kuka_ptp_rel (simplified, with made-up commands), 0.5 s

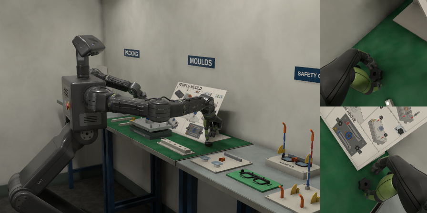R joints 85 56 -86 80 98 -54 -17, 582 -297 55, 0 1 -100, 79 61 0, 50, tips 15 15 124, 24 79 126, 6 79 126, -10 41 65, -21 39 59. L joints 100 67 -112 111 55 -56 64, 508 319 23, 0 0 -100, -99 -11 0, 35, tips 15 -21 124, 24 -71 126, 6 -71 126, -10 -40 66, -22 -39 60. Torso joints 312. Base. Camera -385 -1927 600, 38 90 -20, 92 -39 -1

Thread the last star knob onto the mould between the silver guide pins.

R: GRIP(49.9)
L: GRIP(17.3)
L: SET_thumb({thumb_x 1.0, thumb_y -13.8, thumb_z -3.3})
L: SET_index({index_x -0.8, index_y 5.9, index_z -1.9})
L: SET_middle({middle_x 0.0, middle_y 5.1, middle_z -2.6})
L: SET_ring({ring_x 0.1, ring_y 0.1, ring_z -3.7})
L: SET_little({little_x 0.9, little_y -0.7, little_z -3.2})
